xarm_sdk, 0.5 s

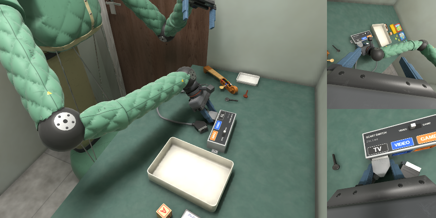R 758 31 28, 59 3 -81, 6 -100 1, 46. L 643 136 383, 30 -72 -63, -62 -65 44, 110. Camera 948 -656 725, -39 62 -68, 88 48 -7
right.set_servo_cartesian([758.1, 31.0, 28.4, 179.4, -36.0, 3.7])
right.set_gripper_position(355)
left.set_servo_cartesian([642.8, 136.0, 382.6, 145.1, -40.0, -19.8])
left.set_gripper_position(850)

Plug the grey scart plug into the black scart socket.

right.set_servo_cartesian([770.8, 31.4, 29.2, 179.7, -36.4, 3.6])
right.set_gripper_position(281)
left.set_servo_cartesian([642.4, 136.0, 382.8, 145.1, -40.0, -19.8])
